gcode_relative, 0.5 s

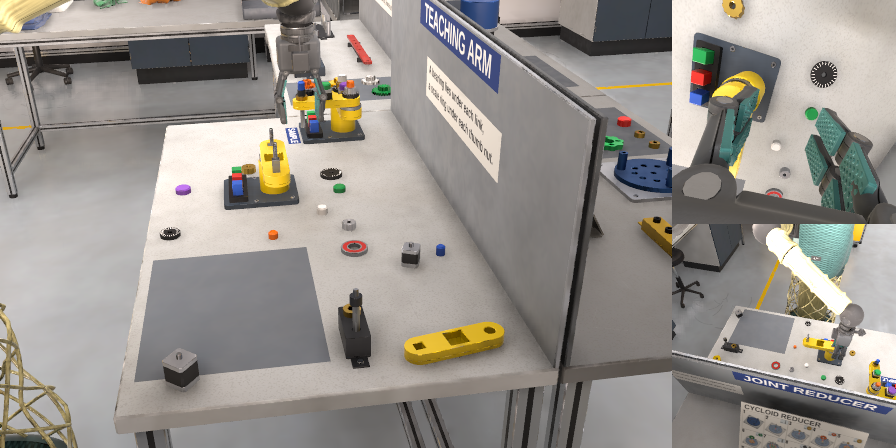R 785 210 166, 0 0 -100, 100 3 0, 60. Base. Camera 699 -1199 652, 9 88 -47, 99 -12 -2

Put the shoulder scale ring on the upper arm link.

G91 G1 X55.6 Y41.5 Z-97.8 A-0.1 B0.4 C0.1 S61.9
